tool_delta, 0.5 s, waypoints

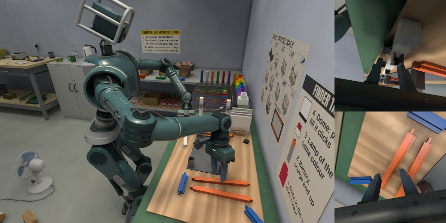R 181 536 530, 2 98 -21, -41 20 89, 41. L 97 616 982, -9 71 -70, 99 0 -12, 33. Base. Camera 645, -1 45 89, 100 3 0

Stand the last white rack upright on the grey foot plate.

L502500502499500499467 B500500500
